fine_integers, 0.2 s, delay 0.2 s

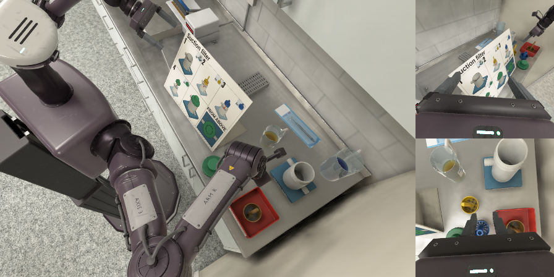R 345 -502 143, 34 -12 -93, -32 -95 0, 36. L 473 56 312, 32 -78 -54, -93 -35 -4, 110. Base. Camera 39 -499 900, 34 25 -91, 66 -75 4
34499,-50213,14265,29896,-4886,5541,3591,47326,5595,31196,19412,-13753,11030,11000,0,0,0

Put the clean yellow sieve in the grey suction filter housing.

39447,-45914,13386,30426,-2471,5710,3591,47304,5616,31205,19398,-13751,11049,11000,2,-4,0
